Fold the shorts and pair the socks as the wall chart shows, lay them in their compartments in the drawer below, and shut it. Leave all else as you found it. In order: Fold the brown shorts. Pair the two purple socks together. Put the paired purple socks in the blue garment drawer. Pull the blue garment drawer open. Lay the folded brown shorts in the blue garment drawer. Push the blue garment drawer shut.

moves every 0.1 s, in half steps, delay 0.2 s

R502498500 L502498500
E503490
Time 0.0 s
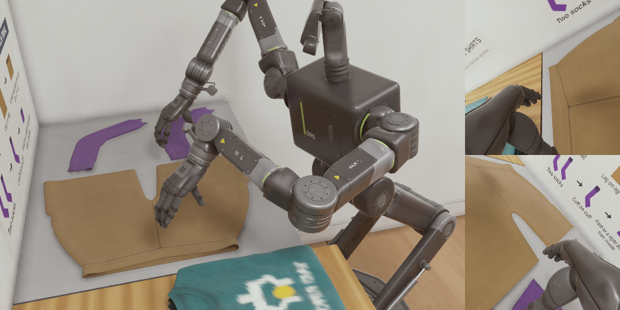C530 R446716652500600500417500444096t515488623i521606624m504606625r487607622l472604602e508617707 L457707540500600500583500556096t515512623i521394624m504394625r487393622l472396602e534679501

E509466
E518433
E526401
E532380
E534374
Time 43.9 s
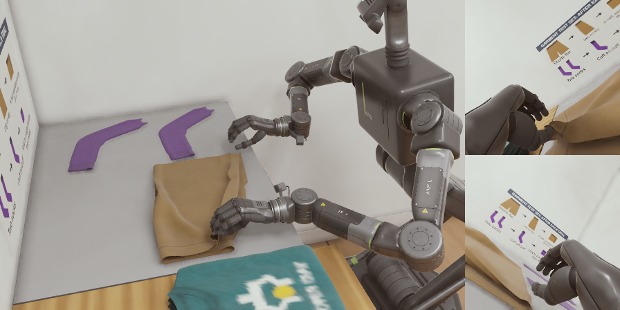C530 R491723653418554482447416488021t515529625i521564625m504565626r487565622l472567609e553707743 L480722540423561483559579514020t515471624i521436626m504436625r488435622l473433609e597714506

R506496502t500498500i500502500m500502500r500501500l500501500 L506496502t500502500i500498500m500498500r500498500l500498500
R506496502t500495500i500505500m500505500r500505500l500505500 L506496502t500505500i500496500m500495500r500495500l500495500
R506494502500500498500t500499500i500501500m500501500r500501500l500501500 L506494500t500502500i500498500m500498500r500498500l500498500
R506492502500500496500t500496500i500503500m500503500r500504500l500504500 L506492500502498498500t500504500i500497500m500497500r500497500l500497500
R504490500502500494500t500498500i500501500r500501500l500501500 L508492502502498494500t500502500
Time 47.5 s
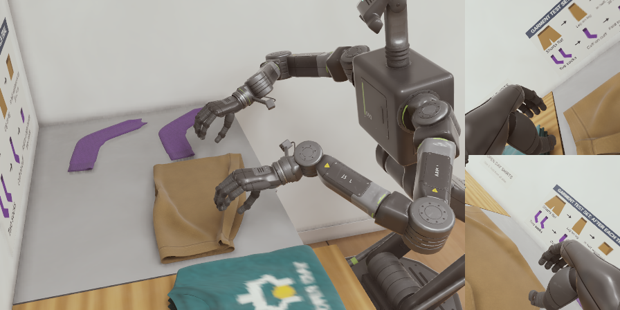C530 R471706632457587475432451445048t515515625i521578625m504579626r487579622l473581609e531689732 L489701535449586490584552516047t515484624i521423626m504422625r488422622l472420609e595691496

R495488454514472484500 L526472486502506486500t500502500i500498500r500498500l500498500
R499490452514472486500t500498500i500502500m500502500r500502500l500502500 L528472486502506484500t500502500i500498500m500498500r500498500l500498500
R505492454512474486500 L530476486502508484500t500502500i500498500m500498500r500498500l500498500
R509492456512474486500t500498500i500502500m500502500r500502500l500501500 L530476488502508486500t500502500i500498500m500498500r500498500l500498500
R513492458512476488500 L530480488502506488500t500502500i500498500m500498500r500498500
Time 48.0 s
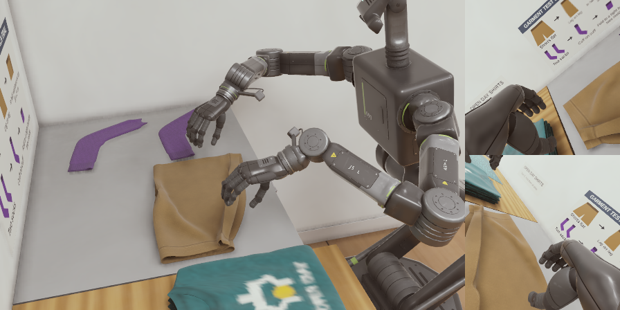C530 R470704619476594478443468424053t515513625i521581625m504581626r487582622l472584609e521682721 L496694532461592495591539511052t515487624i521420626m504419625r488419622l472417609e599684493

R515494458512478488500t500498500i500502500r500502500l500501500e475478454 L530482488502506488500t500502500i500498500m500498500r500498500l500498500
R516496462510480488500 L528484488502506488500t500502500
R516494466508480490500m500501500l500501500 L526484490502504490500t500502500i500498500m500498500r500498500
R516496470508482492500 L524486492500504490500r500499500
R516498474508486492500 L522490494500504492500
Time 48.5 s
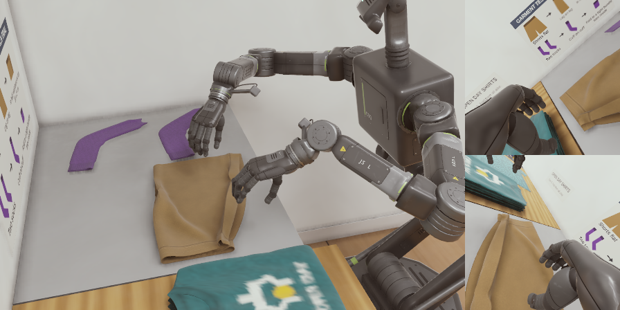C530 R474703609490598485458482411057t515511625i521583625m504582626r487584622l472585609e515678710 L504690529471596499595529507057t515489624i521417626m504417625r487416622l472414609e604680492

R510498486 L514494498
R504498496
hold
hold
hold
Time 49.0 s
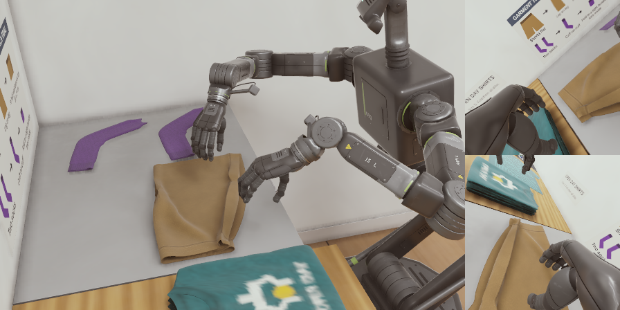C530 R476703605495599488463487408058t515511625i521583625m504583626r487584622l472586609e513677705 L507689528474597499596526505059t515490624i521416626m504416625r487416622l472414609e606679491

hold
B504502501
B514507503
B529513506
L494504494 B540518508
B545520509
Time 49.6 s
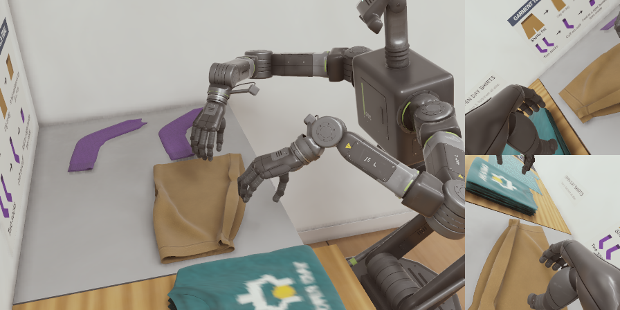C530 R474702603494599487463486408058t515511625i521583625m504583626r487584622l472586609e508677700 L505688525474596498596527505059t515490624i521416626m504416625r487416622l472414609e602679487

R498500498 B544520509
B534516507
B520509504
hold
hold
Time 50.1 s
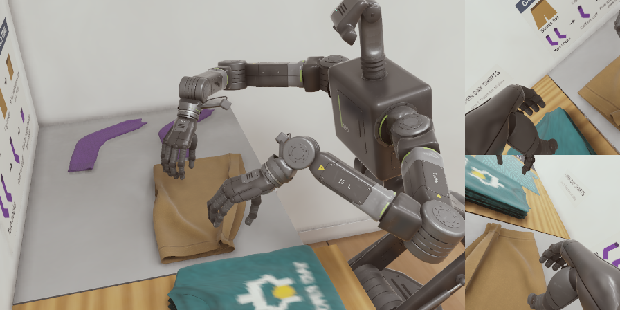C530 R455704582496599488466487407058t515511625i521583625m504583626r487584622l472586609e489677683 L488690505475597499596525508059t515490624i521416626m504416625r487416622l472414609e590678473

hold
hold
hold
hold
hold
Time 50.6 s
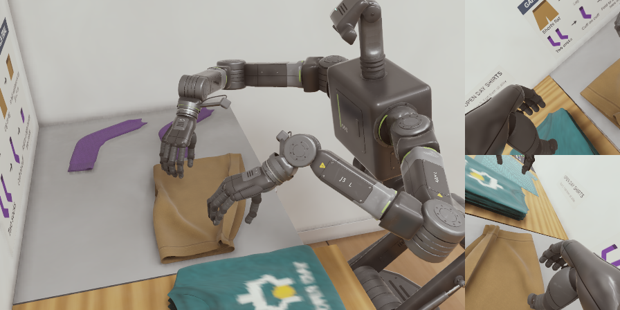C530 R456703583495599487466486407058t515511625i521583625m504583626r487584622l472586609e489677683 L489689506474597498596526508059t515490624i521416626m504416625r487416622l472414609e589679473

hold
hold
hold
R506502490502492500500
R511506479504486500500
